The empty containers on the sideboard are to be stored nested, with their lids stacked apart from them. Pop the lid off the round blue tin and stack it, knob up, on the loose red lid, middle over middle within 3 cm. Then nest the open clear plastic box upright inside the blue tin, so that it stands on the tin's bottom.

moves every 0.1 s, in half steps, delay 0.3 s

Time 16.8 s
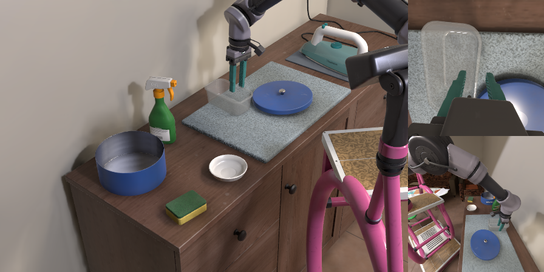C536 R519757662494600493571509570034e585640616

R501496498500500500500
hold
R501498498500500500468
R500498497
hold
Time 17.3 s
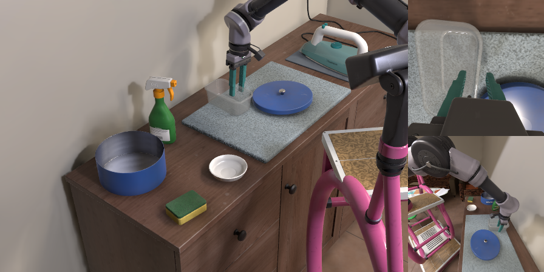C536 R519760662494600494571509570031e585641616

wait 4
R500498497
hold
hold
R500480497
R498462493
R497438482
R498428466
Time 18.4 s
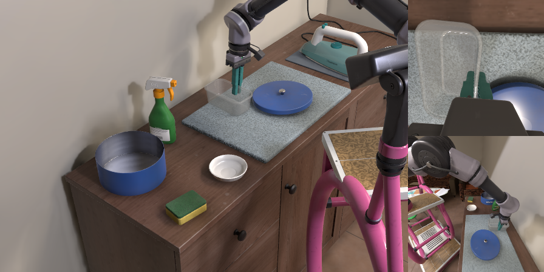C536 R519759662494600494571509570006e585640616

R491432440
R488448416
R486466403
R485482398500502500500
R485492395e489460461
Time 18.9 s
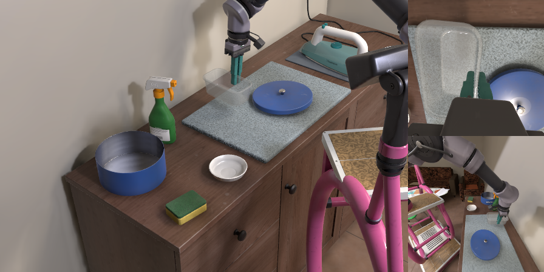C536 R517744652493600494571509570006e586624608

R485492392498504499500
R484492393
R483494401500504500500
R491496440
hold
